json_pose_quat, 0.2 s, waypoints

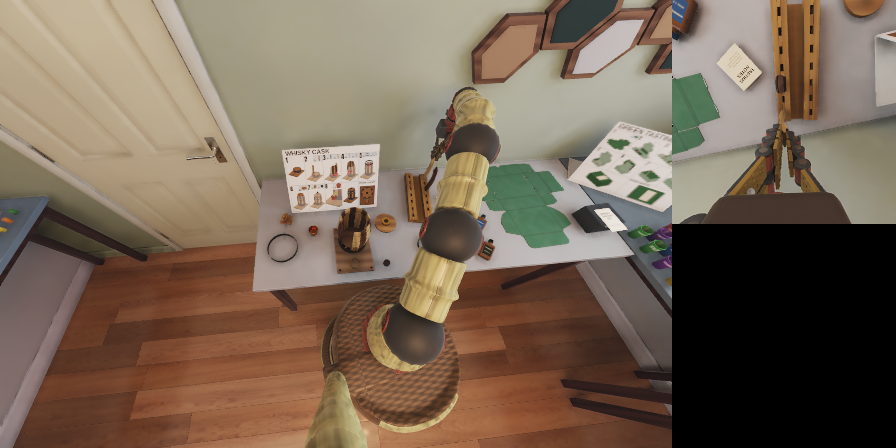R 698 -493 187, 6 -2 -100, 34 94 0, 6. Base. Camera 44 167 946, 48 -13 -87, -26 -97 0
{"arm": {"position": [0.698, -0.493, 0.187], "rotation": [0.031, 0.174, 0.984, -0.005], "gripper": 0.006}, "base": [0.000, 0.000, 0.000]}

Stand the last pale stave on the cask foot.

{"arm": {"position": [0.700, -0.488, 0.216], "rotation": [0.031, 0.174, 0.984, -0.006], "gripper": 0.000}}
